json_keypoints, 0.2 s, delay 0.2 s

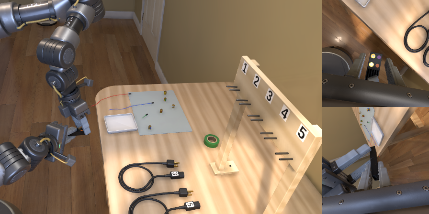R 464 247 132, -10 92 -37, 2 -37 -93, 14. L 474 291 132, 23 13 -97, 92 -36 17, 46. Camera 999 -360 851, -29 75 -59, 89 44 12
{"right": {"points": [475.8, 136.6, 177.3, 463.3, 253.7, 148.4, 464.0, 240.8, 116.5]}, "left": {"points": [447.2, 275.7, 247.9, 504.7, 278.8, 137.5, 444.2, 302.9, 126.4]}}

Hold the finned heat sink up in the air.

{"right": {"points": [486.1, 137.7, 179.0, 481.1, 254.4, 149.5, 480.9, 247.8, 130.5]}, "left": {"points": [436.8, 288.2, 283.6, 492.9, 289.4, 172.5, 432.8, 314.9, 162.1]}}
